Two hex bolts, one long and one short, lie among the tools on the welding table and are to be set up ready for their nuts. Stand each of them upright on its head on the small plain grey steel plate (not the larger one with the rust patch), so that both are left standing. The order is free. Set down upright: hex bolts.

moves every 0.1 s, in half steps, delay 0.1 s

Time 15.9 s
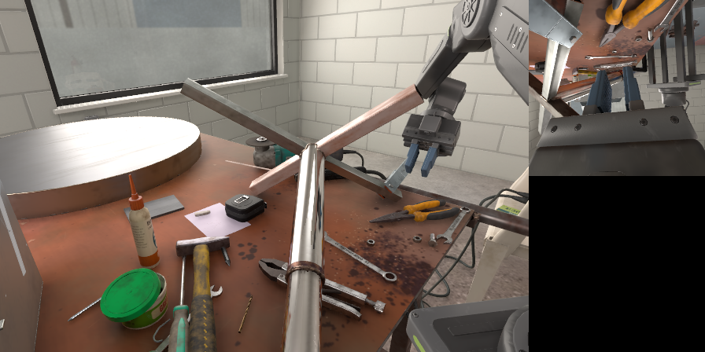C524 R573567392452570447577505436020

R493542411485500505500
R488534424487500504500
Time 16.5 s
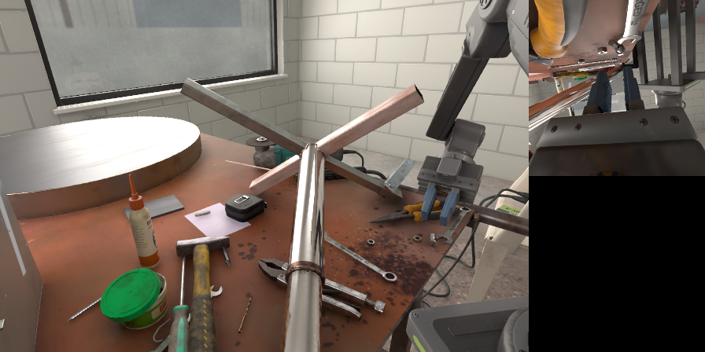C524 R571579368447559439576501435020

hold
hold
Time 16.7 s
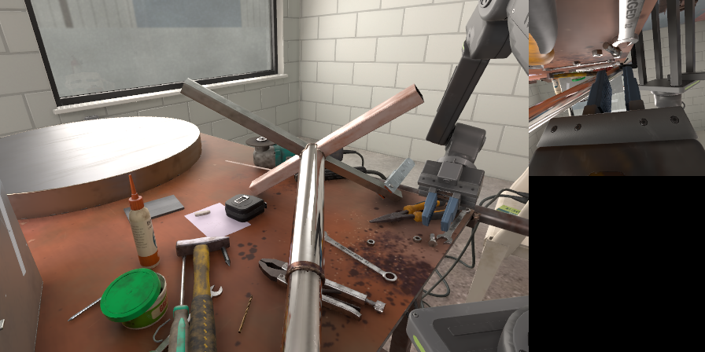C524 R571580366448559438576500436020

R500502502500500500494
R500512500
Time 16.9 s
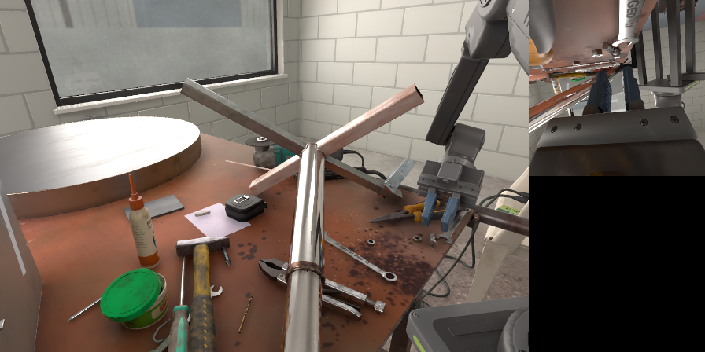C524 R571580366448559438577500436020

R500522498
R500522498
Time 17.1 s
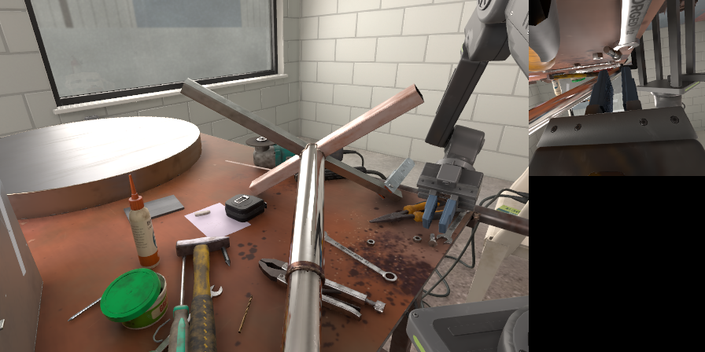C524 R571581366448559438577500436014

R500518500
R498514500
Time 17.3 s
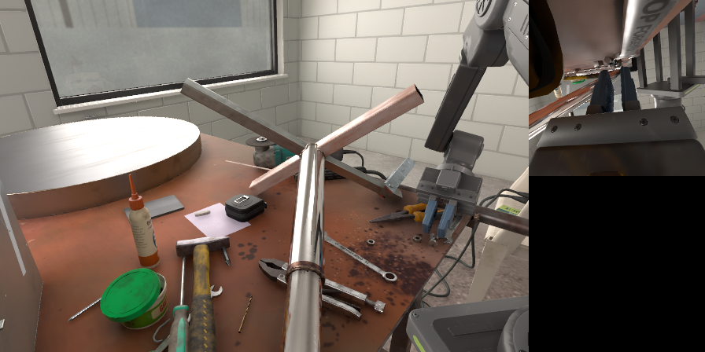C524 R571584366448559438576500436014

R498512500
hold
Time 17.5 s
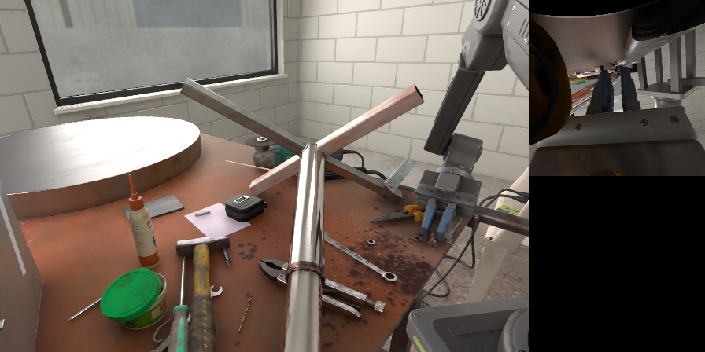C524 R570585366448559438576500436014

hold
hold
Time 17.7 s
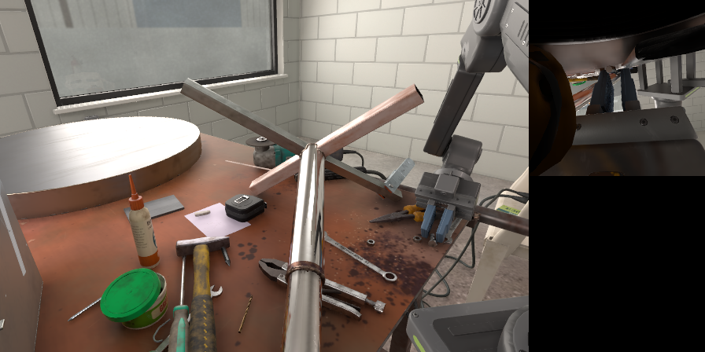C524 R570586366448559438576500436014

R500500500500500500486
hold
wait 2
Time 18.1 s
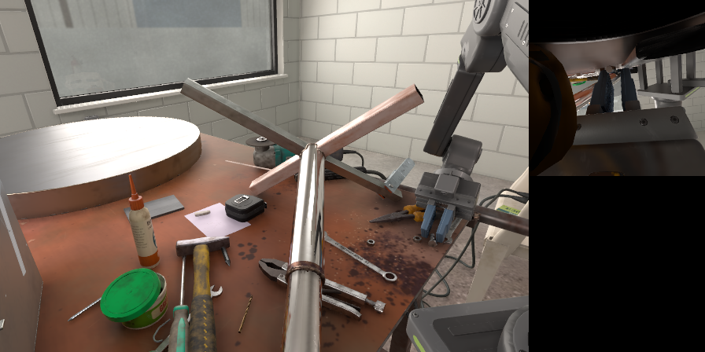C524 R570586366448559438577500436007

hold
hold
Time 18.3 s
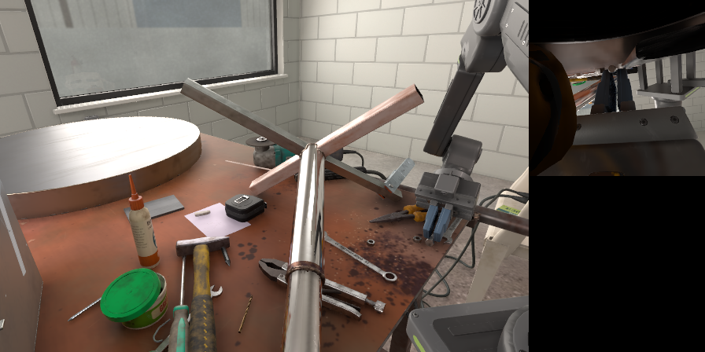C524 R570586366448559438576500436006

R500492500
R500474500
R505454505502500500500
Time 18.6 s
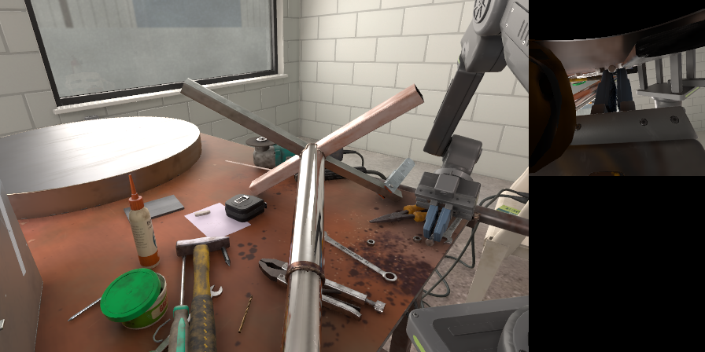C524 R570585366448559438576500436006

R511440516508498501500
R516430534514494503500
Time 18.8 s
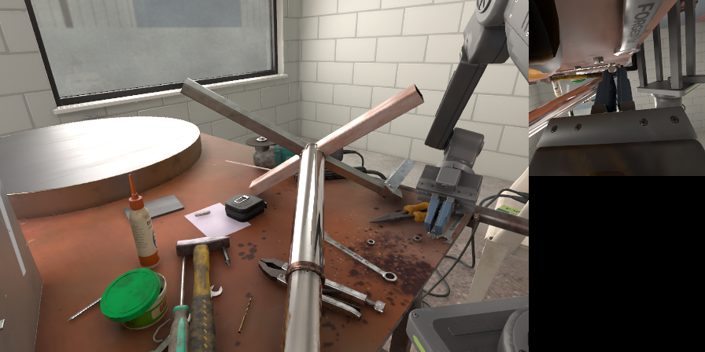C524 R571579367448560439577501436006

R519422550522490502500
R519418563526486501500
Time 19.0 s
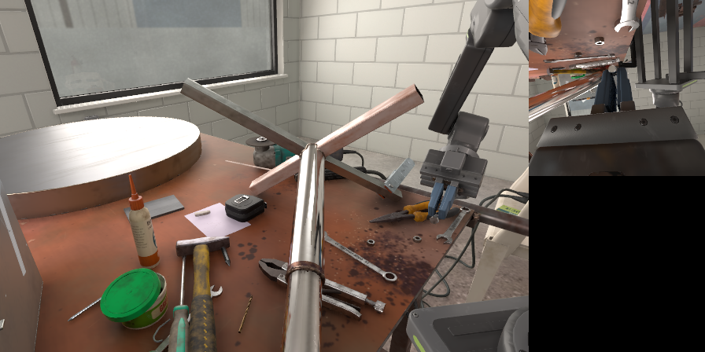C524 R572573370449562441578504437006

R512420567530484502500
R498426573531484500500
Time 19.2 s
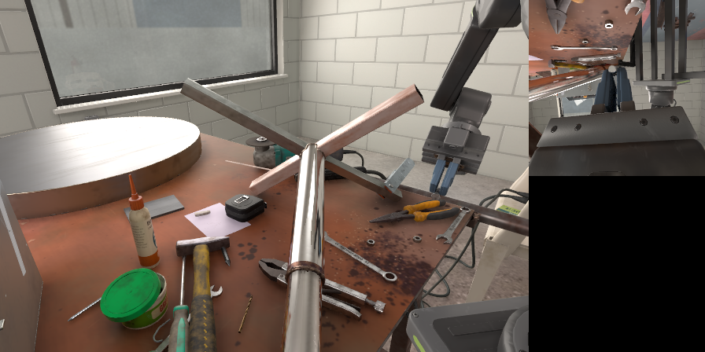C524 R574564376451567444581511442006

R483432576531486498500
R469436578531486496500
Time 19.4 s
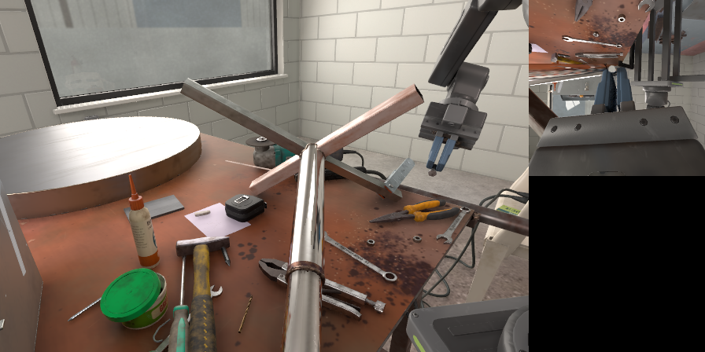C524 R575556384454573450584517448006

R457442577531486496500
R443446573529484495500
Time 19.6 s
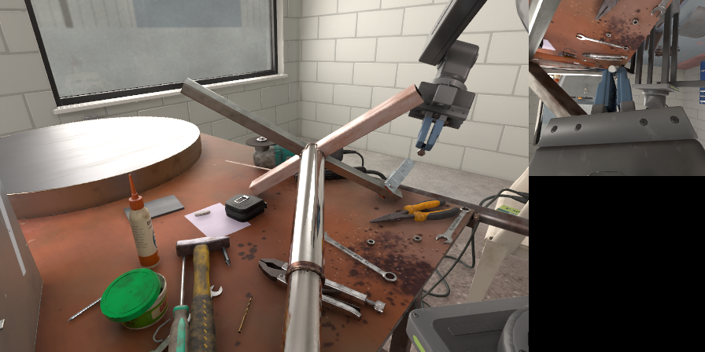C524 R572549392458579456587521455006

R435450565530484493500
R424452555530484493500
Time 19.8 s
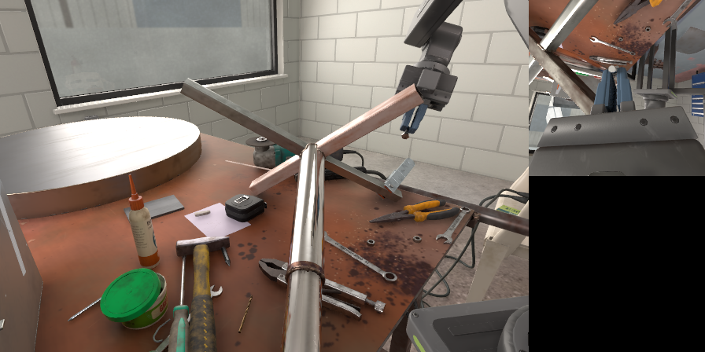C524 R564542401463586464590525465006

R415454541530484493500
R404462520527482495500
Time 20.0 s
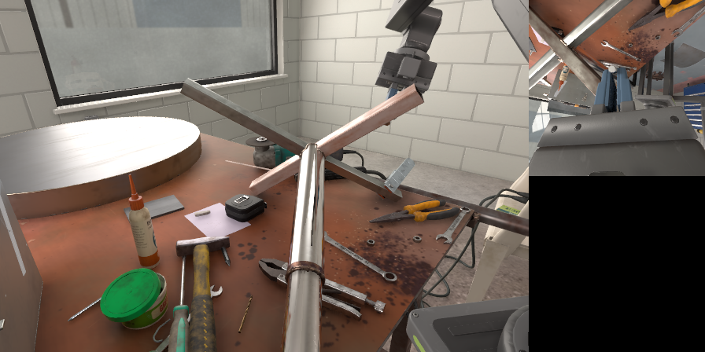C524 R558538406466589470592526471006

R400472501525482495500
R397486482523482494500
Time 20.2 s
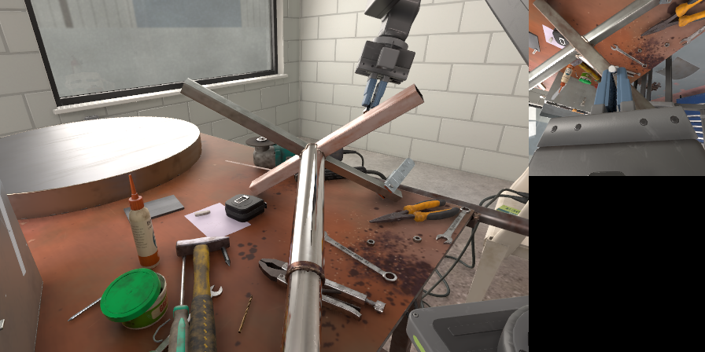C524 R548534408470593477594526480006

R398500466521480496500
R403512455521480496500
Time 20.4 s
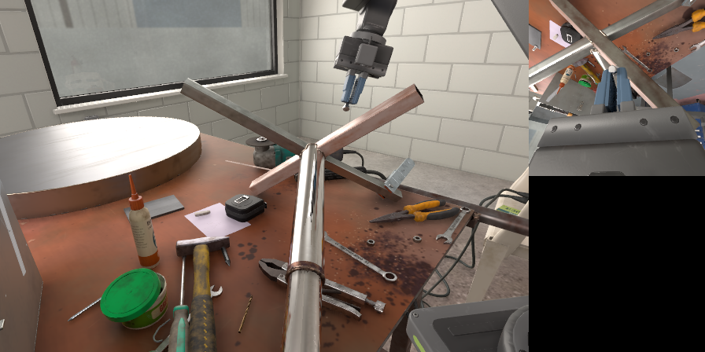C524 R534532406474595485596525491006

R406520447519482496500
R409526444519482497500
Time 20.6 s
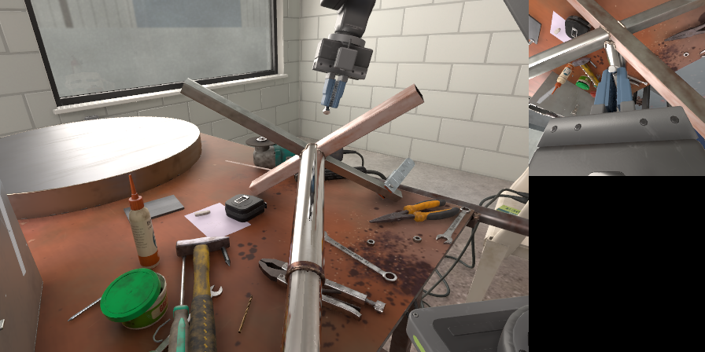C524 R524534401476597491597524500006

R411532444519482497500
R410538450519482497500
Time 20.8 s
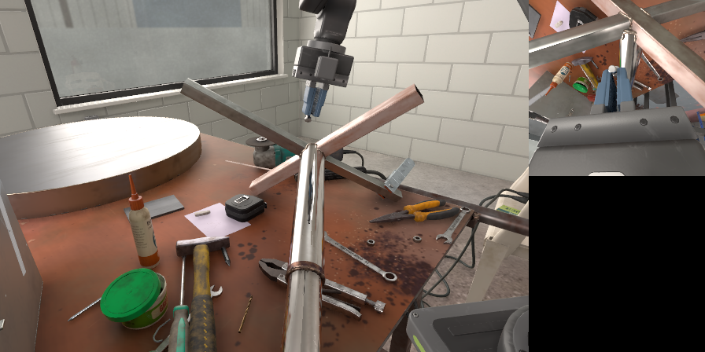C524 R517536396477597494597523506006

R408544458519482497500
R407550466521482498500
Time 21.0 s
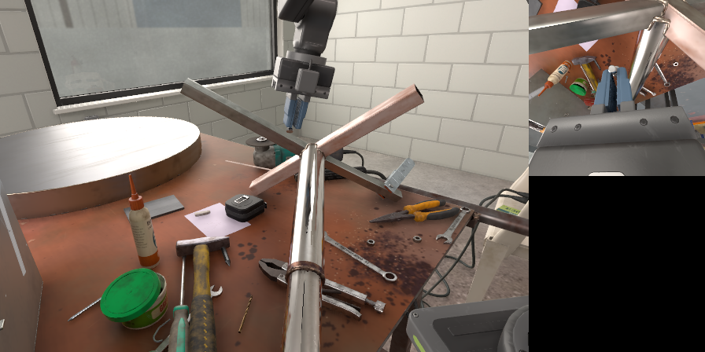C524 R507540391479598500597521514006

R406554472521482498500
R408556482522482500500
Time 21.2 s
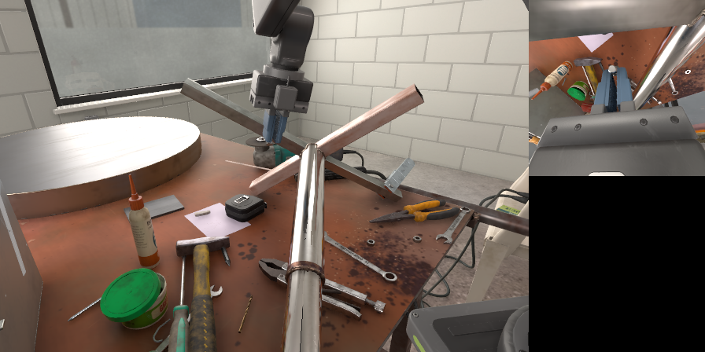C524 R497545387480598506596519522006

R407560495522482500500
R407560509522482500500
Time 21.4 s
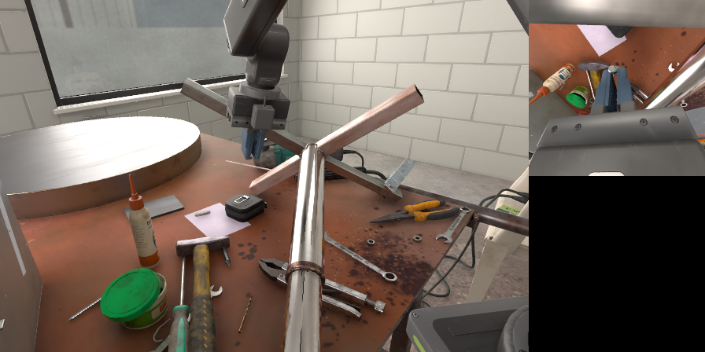C524 R485553385479597514594516531006

R408560523522482500500
R412560536522482502500
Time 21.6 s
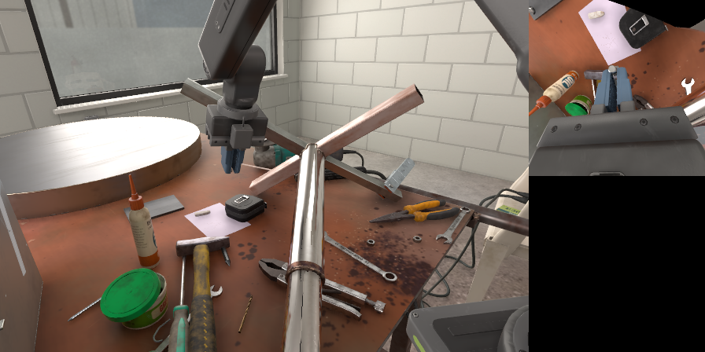C524 R475560386478595520591512539006

R416560547522482502500
R419558552522482502500
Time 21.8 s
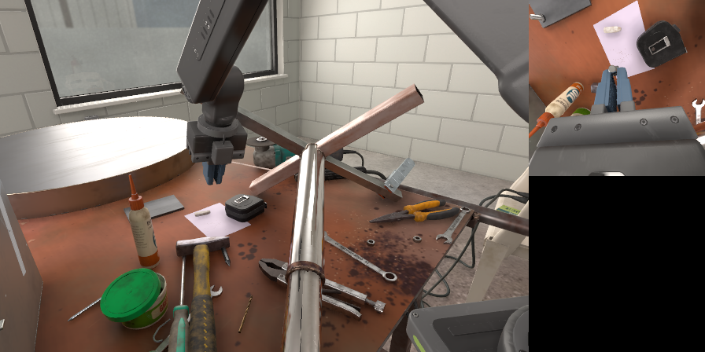C524 R468564389477594525589510544006

R422554554522482502500
R433550552520484504500
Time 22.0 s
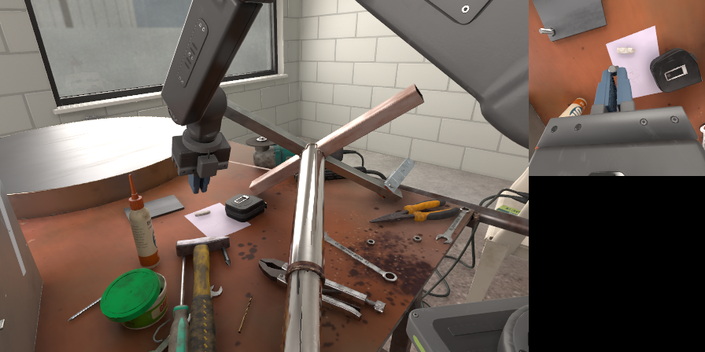C524 R459571394474592530586507551006

R444542546518488503500
R456534536514490503500
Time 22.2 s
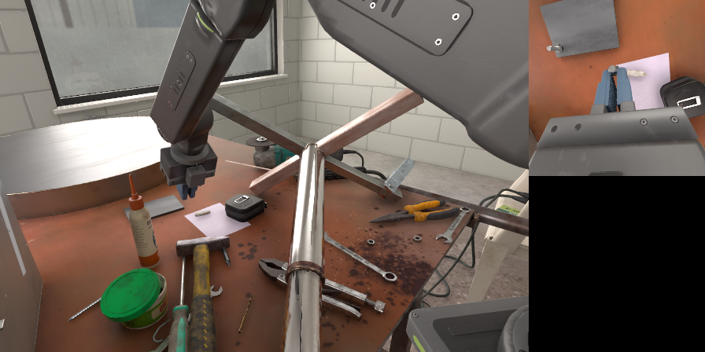C524 R451576399471589535582504556006

R470524527510494500500
R484514517508496500500
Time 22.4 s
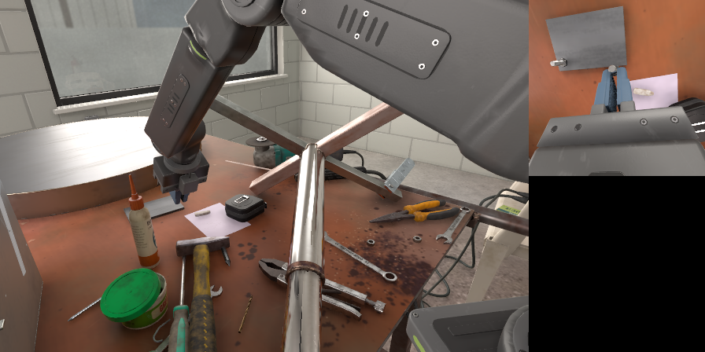C524 R446580403469587539580502560006

R492506509504498501500
hold
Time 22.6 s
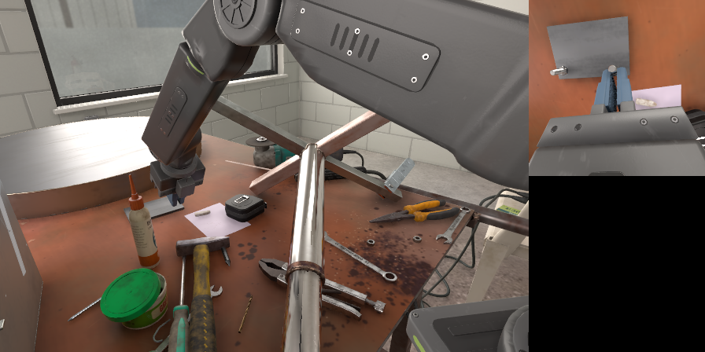C524 R444582405469586541579500561006

hold
hold
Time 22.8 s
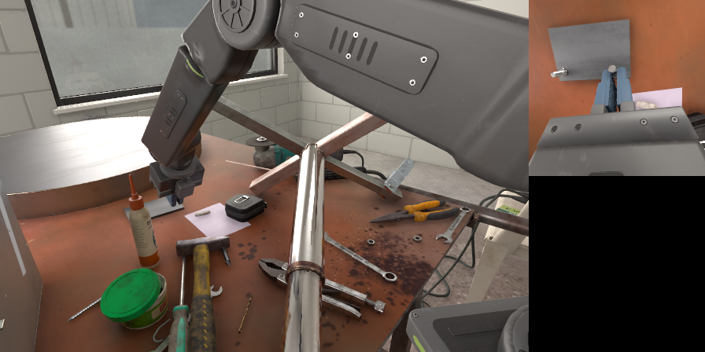C524 R444582405468586541579500561006

hold
R502508500
R502516500
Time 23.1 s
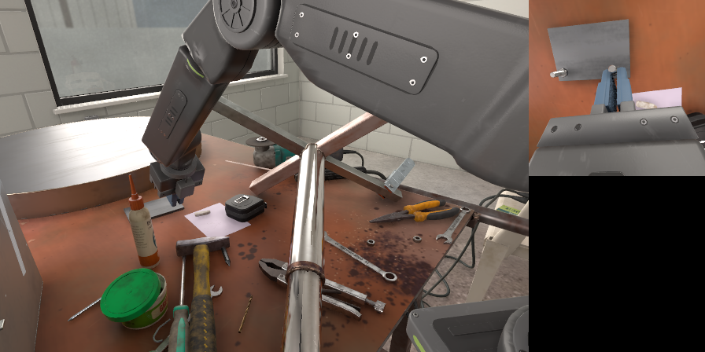C524 R444582405468586541579500561006

R500518500
R498514502
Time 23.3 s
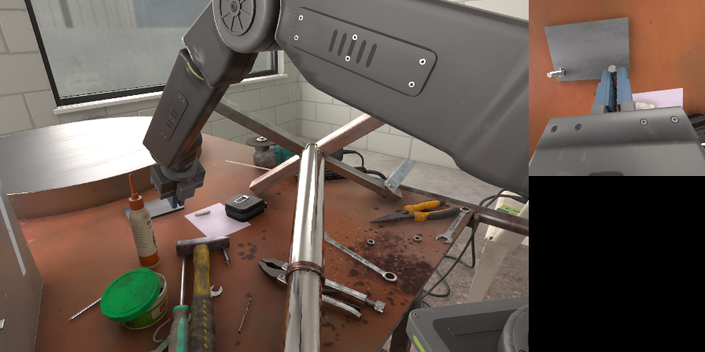C524 R444584405469586541579500561006

R500512500
R500510500
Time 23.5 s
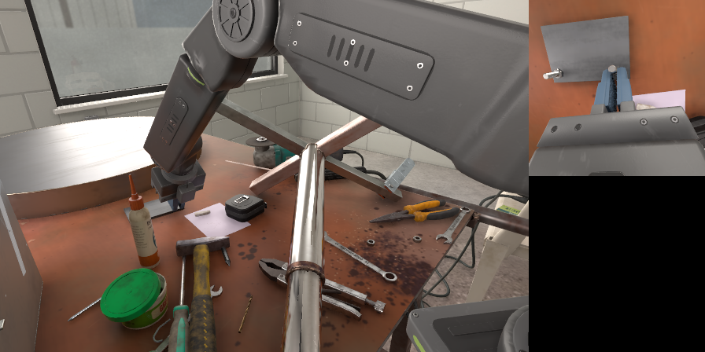C524 R444585405468586541579500561006

hold
hold
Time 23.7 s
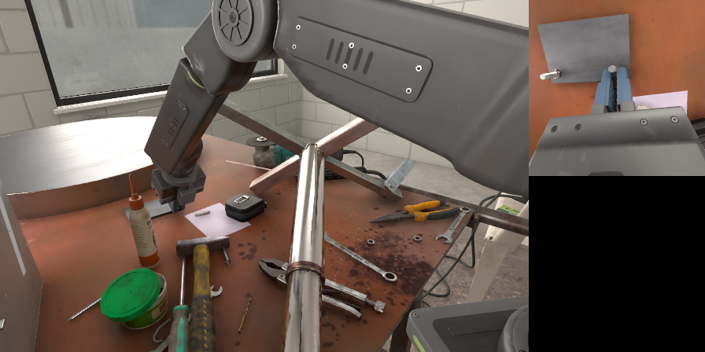C524 R444586405468586541579500561006

hold
R502502498498500500514
hold
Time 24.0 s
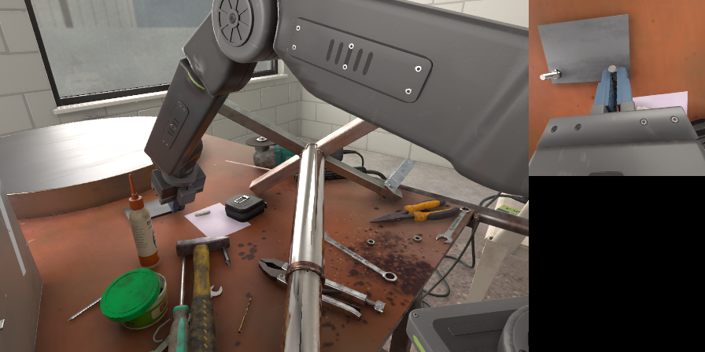C524 R444586405468585541579500561006

hold
R500504500
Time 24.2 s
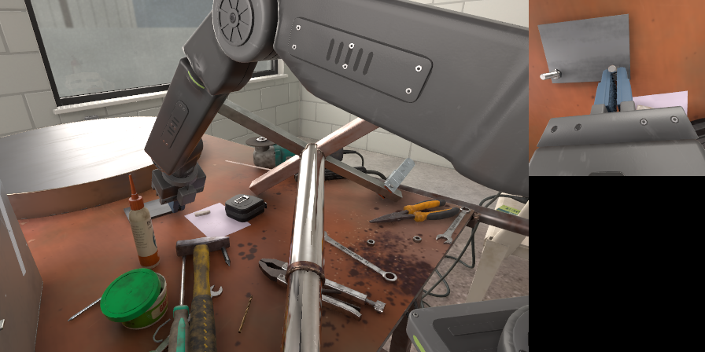C524 R444586405468586541579500561006

hold
hold
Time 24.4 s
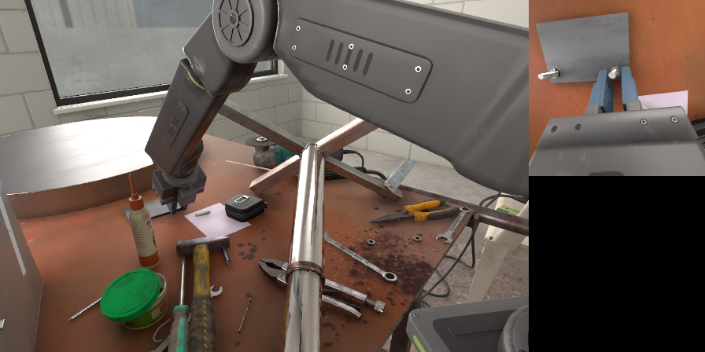C524 R444587405468586540579500561020

R501488496
R505470493
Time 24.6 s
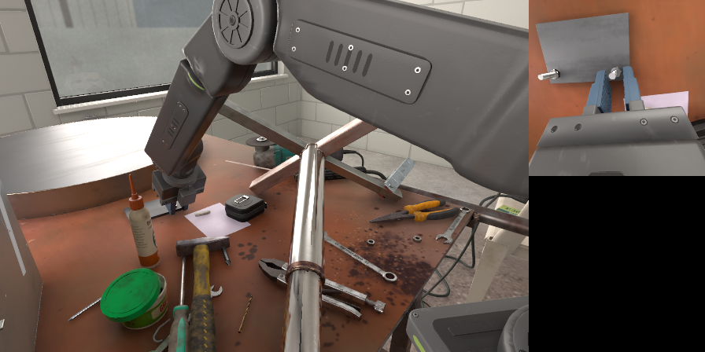C524 R444587405468586540579500561020

R515452485
R526440479
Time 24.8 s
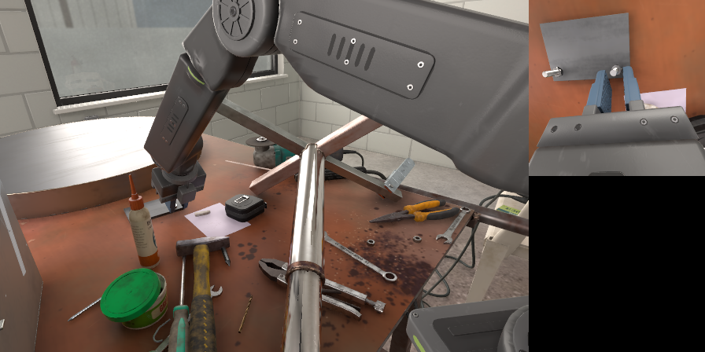C524 R444584404468586540579500561020

R533434468
R536432458
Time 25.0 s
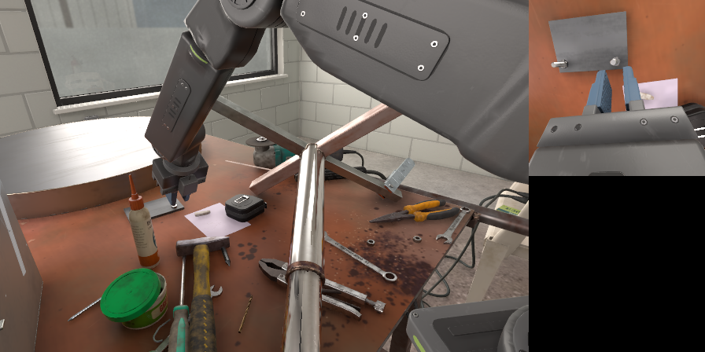C524 R447578402468586540579500561020

R533438453
R527446456
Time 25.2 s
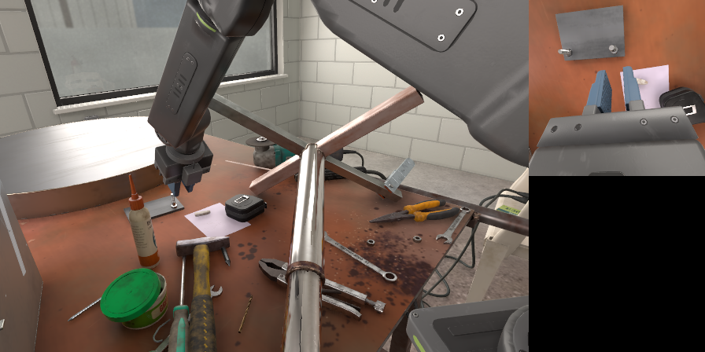C524 R452569396468586541579500561020

R519460465
R515472474
